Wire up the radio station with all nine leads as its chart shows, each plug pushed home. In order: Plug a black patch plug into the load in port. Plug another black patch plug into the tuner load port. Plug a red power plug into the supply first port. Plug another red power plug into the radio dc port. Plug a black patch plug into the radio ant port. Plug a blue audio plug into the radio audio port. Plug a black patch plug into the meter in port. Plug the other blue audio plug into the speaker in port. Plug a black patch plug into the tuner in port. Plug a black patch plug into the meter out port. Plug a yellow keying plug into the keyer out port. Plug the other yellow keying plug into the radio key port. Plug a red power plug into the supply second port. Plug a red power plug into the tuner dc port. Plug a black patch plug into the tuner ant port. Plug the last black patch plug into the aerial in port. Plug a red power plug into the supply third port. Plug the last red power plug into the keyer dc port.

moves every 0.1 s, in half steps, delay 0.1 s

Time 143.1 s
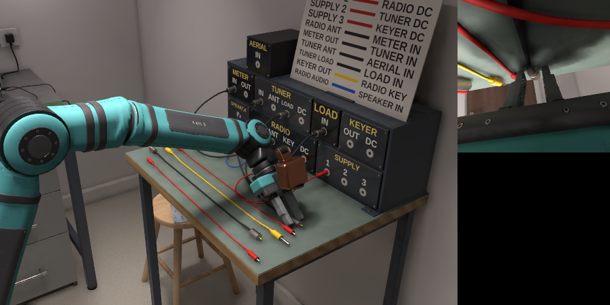C527 R540672494545568442579500561026

hold
R498498499500500500473
hold
hold
hold
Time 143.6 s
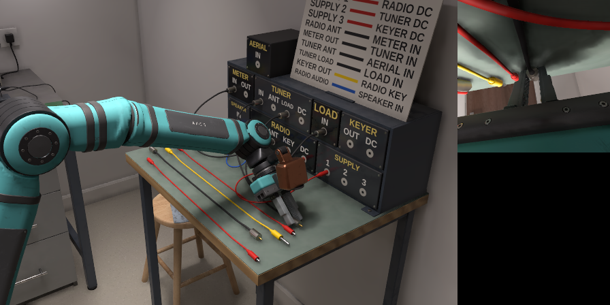C527 R540672494545568442579500561017

R497492500
R497464500
R497430500
R497392500
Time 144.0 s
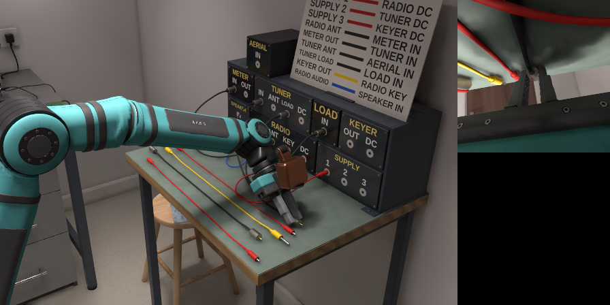C527 R540670494545568442579500561016

R492370501500498500500
R468370508500490500500
R440384519500482500500
R405414532501472498500
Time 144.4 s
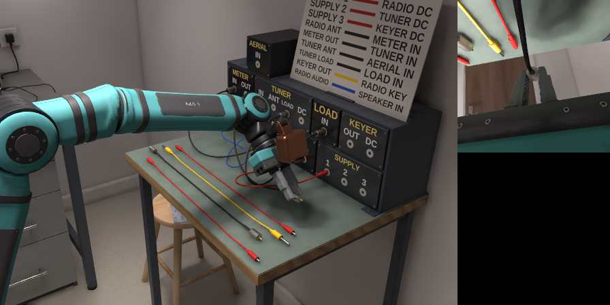C527 R538652495546568443578501563016

R385446544500466500500
R372468554500462500500
R370480565500460500500
R372484576501460501500
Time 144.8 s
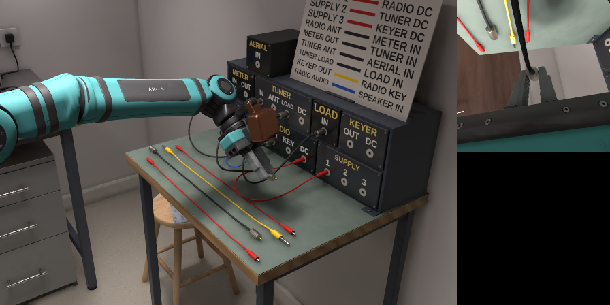C527 R521643502556568452565500576016

R375486584501458502500
R382486593501458502500
R387486602503458501500
R395484610503458501500
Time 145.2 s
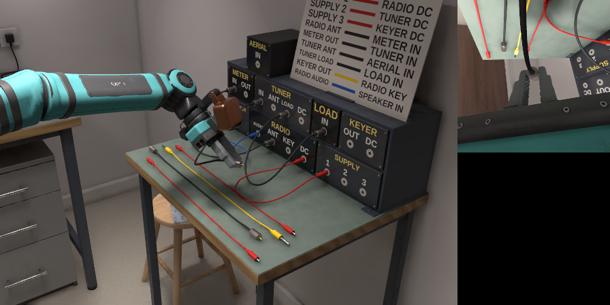C527 R502641515565568465547501588016

R400484619502458499500
R407484624500458500500
R416486631500458500500
R424486636501458502500
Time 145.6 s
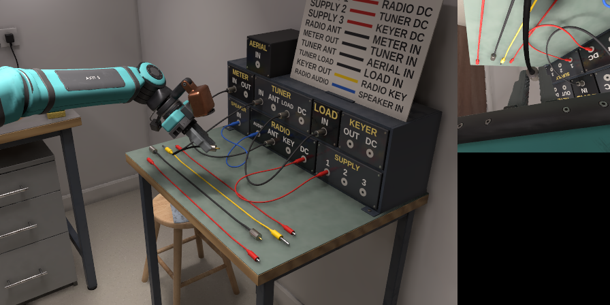C527 R486638533571568480526500596016

R435484641502458501500
R449484646502458502500
R467484651502458500500
R489484653502458500500
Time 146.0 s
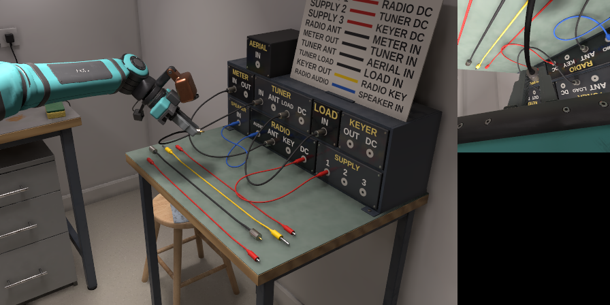C527 R476636555573568496504500600016

R509488656502458500500
R532488651502456500500
R548490647502456500500
R566492641502456498500
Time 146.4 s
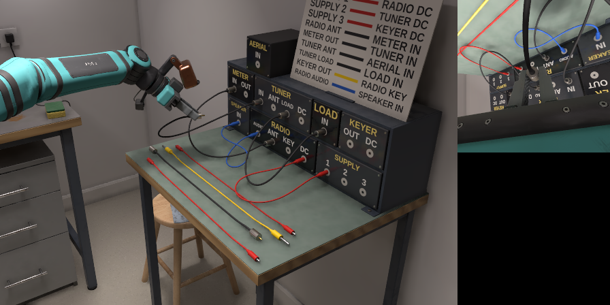C527 R477635579572569513482500598016

R580494636502458498500
R589496630502458499500
R595498625503460499500
R596500616503464499500
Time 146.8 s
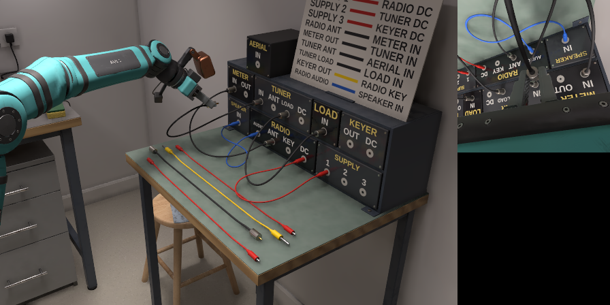C527 R488634600567569528461500592016

R594502605503468499500
R586504586503478499500
R572504563501486498500
R549502535
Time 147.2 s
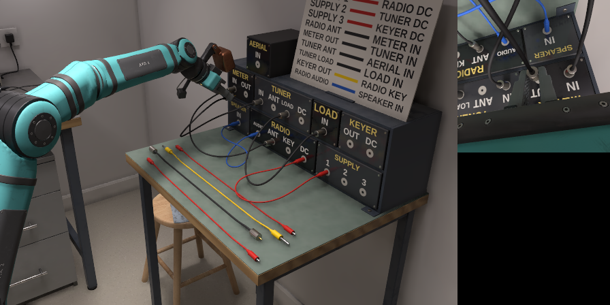C527 R502635616562568539446500584016

R525500516
hold
hold
hold
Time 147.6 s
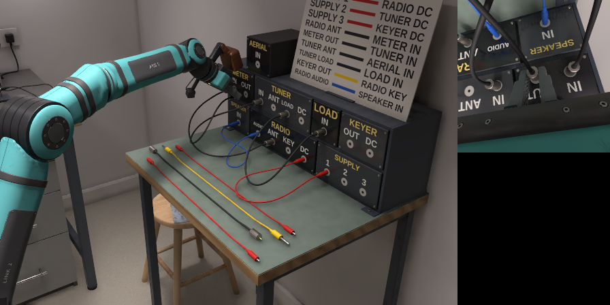C527 R507636620561568540445500583016

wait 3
R502496497
hold
hold
R506496499502498501500
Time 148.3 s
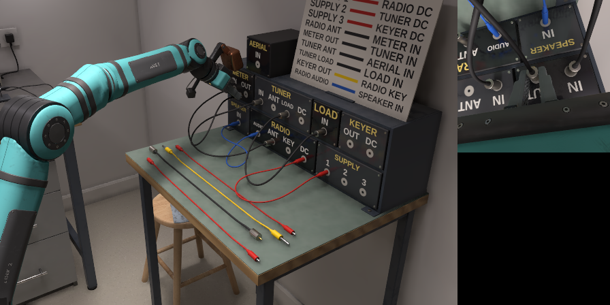C527 R507636620561568540445500583016

R511498502
R515498503
R516498506
R516498506
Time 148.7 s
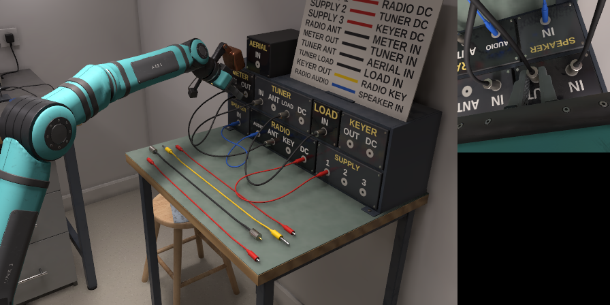C527 R508636620561568541444500583016

R516498508
R519498508
R519500511
R521500512
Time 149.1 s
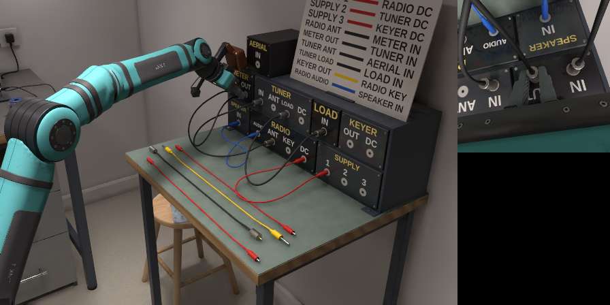C527 R510636621560569541444500583016

R523500513
R523500513
R516500508
R509498504
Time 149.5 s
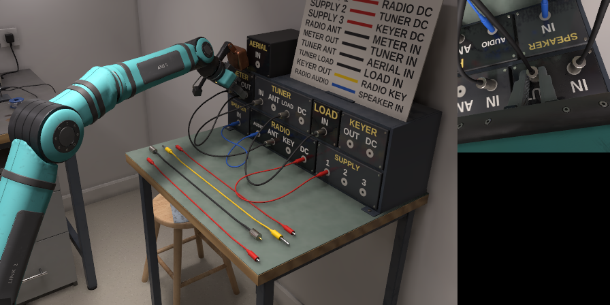C527 R511636622560569540444500583016

R504496501
R503496499
hold
hold
hold
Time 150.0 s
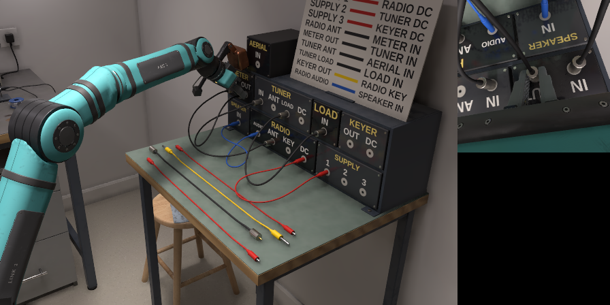C527 R511636622560569540444500583016

R499496497500500500500
hold
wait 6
R499496497500500500510
hold
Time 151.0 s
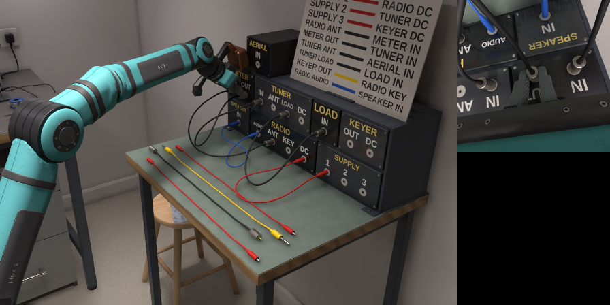C527 R511636622560569540444500583018

hold
hold
R497492493501500498500
R488472478502504497500
R480452455502508497500
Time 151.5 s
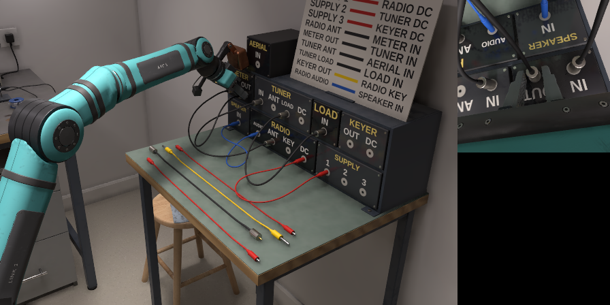C527 R511636622560569540444500583026

R484444420501520498500
R493454386500532500500
R510476363500544500500
R516492353500550500500
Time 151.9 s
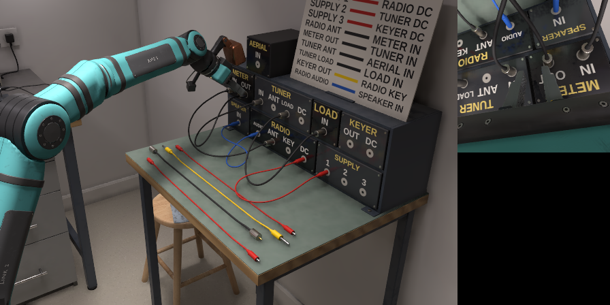C527 R509629610565568534453500589026

R520502350500552500500
R521510349500552500500
R523514347500552500500
R523514347498552500500
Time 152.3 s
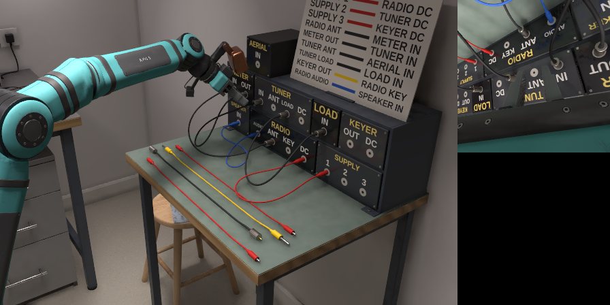C527 R512629588571568516479499598026

R520518347498552500500
R520518347498552500500
R519520347498554500500
R519520346500554502500
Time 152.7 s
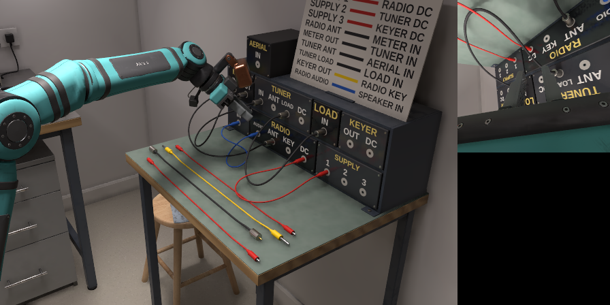C527 R515632565573568496506499600026

R516524348498554502500
R516522347498552500500
R515522348498552500500
R514524349498552501500
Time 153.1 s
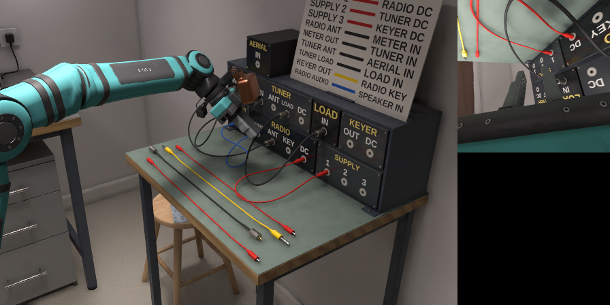C527 R518636542569568476533499594026

R515524349500554500500
R514524350498554501500
R514526351498554501500
R513528351498552501500
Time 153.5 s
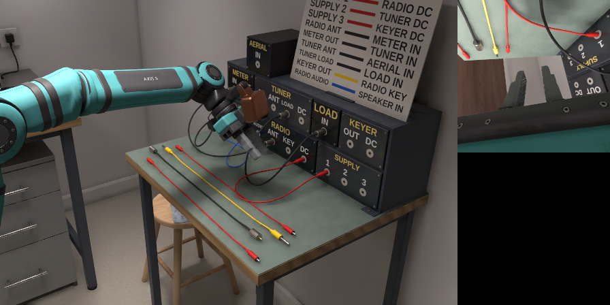C527 R520640519560568458558499582026

R510532354498552501500
R508538363500548500500
R507546388500540500500
R505550419500530500500
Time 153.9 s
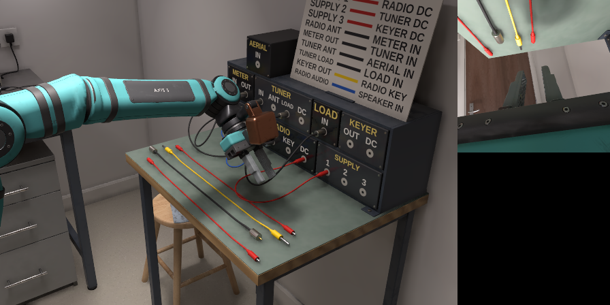C527 R522645497547569444577499564026

R502538453
hold
R498506492
hold
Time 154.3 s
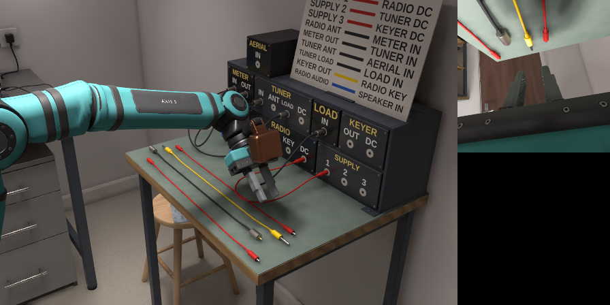C527 R523651489541569440583500556026

hold
hold
hold
R497498501
hold
hold
R497498501
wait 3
R508512484
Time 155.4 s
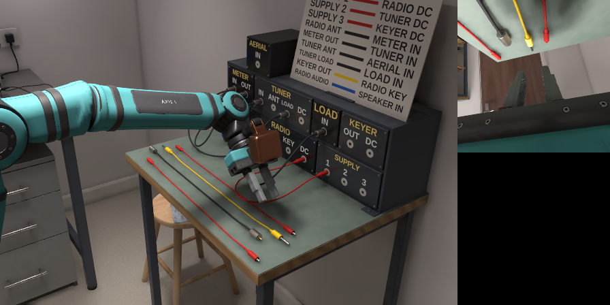C527 R523652489541569440583500556026

R516528470
R520554463
R518574466
R512582475
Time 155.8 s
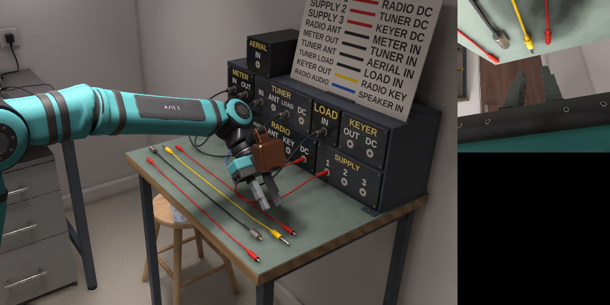C527 R525657485541569440583500556026

R509580482
R506564487
R504548491500498500500
R502526494
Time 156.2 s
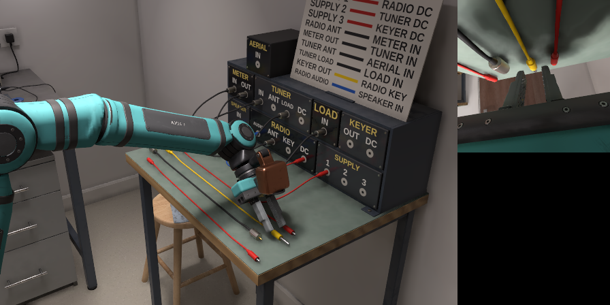C527 R527669483541569440583500556026

hold
R498502499500500500500
hold
R498498499
hold
